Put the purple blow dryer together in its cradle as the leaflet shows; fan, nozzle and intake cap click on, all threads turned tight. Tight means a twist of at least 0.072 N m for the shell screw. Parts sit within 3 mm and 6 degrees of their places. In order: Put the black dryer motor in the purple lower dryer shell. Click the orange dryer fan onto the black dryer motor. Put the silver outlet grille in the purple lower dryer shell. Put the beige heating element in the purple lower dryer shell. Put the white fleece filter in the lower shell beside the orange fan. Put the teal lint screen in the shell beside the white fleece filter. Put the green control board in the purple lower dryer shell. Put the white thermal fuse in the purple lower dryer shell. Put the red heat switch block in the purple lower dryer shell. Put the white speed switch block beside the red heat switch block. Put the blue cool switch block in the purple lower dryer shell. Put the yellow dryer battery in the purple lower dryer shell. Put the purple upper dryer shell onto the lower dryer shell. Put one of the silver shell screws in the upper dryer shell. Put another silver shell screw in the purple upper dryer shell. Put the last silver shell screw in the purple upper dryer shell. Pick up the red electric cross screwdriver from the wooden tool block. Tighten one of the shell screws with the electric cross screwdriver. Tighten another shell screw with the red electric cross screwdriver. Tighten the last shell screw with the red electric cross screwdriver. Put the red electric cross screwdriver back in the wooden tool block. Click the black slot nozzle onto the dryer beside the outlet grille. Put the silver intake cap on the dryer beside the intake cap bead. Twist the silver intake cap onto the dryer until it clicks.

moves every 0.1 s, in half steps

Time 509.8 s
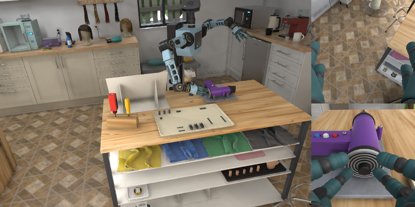C527 R582676638595525519519500402030t518477609i519523609m481523630r481477630e514595660 L696616786555561443428500431112t519566631i519434631m481434631r481566631e633598885

R482500498
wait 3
R498498501
hold
R498496501499500498500
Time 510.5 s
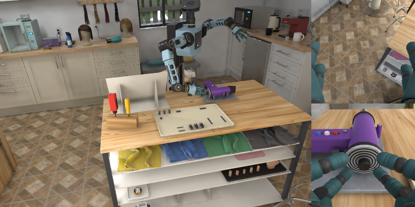C527 R580676637595525519519500402030t518477609i519523609m481523631r481477631e513595660 L696616786555561443428500431112t519566631i519434631m481434631r481566631e633598885

hold
hold
hold
R490484502t500491507i500513509m500505494r500495494
R482468498t500482518i500525522m500525500r500475500
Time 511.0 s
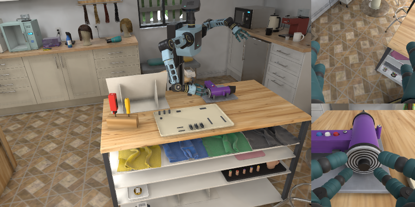C527 R579674637595525518519500402040t519472614i519528614m481525629r481475629e513594660 L696616786555561443428500431112t519566631i519434631m481434631r481566631e633598885

R476448498t500468520i500535520m500537501r500464501
R478440498t500467514i500529513m500534503r500467503
R483450500i500518504m500524500r500476500
Rt500489500i500511500
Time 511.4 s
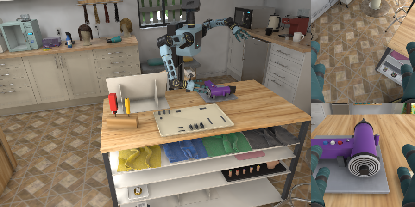C527 R576666636595525518519500402109t518436632i519561632m481563632r481438632e510588663 L696616786555561443428500431112t519566631i519434631m481434631r481566631e633598885

hold
hold
hold
hold
R511470494
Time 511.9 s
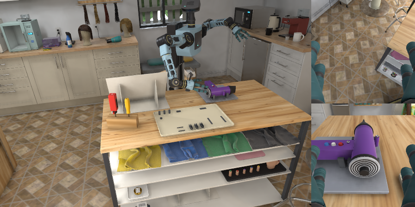C527 R576665636595525518519500402112t518434631i519566631m481566631r481434631e510587664 L696616786555561443428500431112t519566631i519434631m481434631r481566631e633598885

R522440485
R531416480
R535408478
R535406478
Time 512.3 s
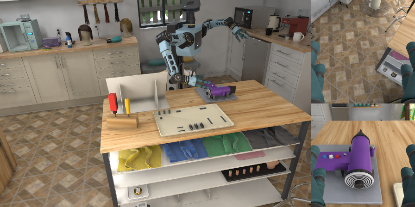C527 R580655633595525518519500402112t518434631i519566631m481566631r481434631e509581667 L696616786555561443428500431112t519566631i519434631m481434631r481566631e633598885

R533410479
R523436487
R512464493
hold
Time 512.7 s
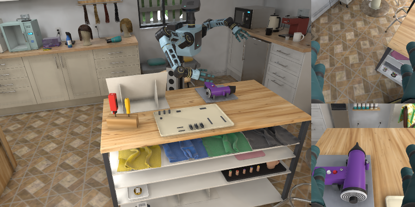C527 R584644631595525518519500402112t518434631i519566631m481566631r481434631e508576669 L696616786555561443428500431112t519566631i519434631m481434631r481566631e633598885

hold
hold
hold
hold
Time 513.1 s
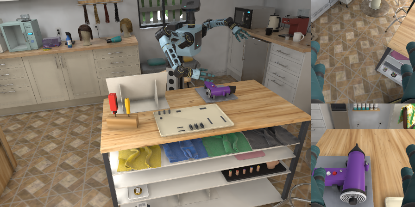C527 R585643630595524518519500402112t518434631i519566631m481566631r481434631e508576669 L696616786555561443428500431112t519566631i519434631m481434631r481566631e633598885

hold
hold
hold
hold
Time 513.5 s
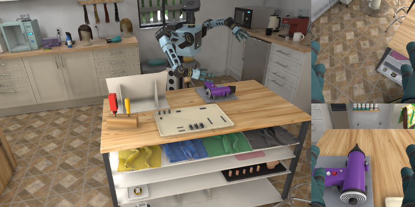C527 R585643630595524518519500402112t518434631i519566631m481566631r481434631e508576669 L696616786555561443428500431112t519566631i519434631m481434631r481566631e633598885

done
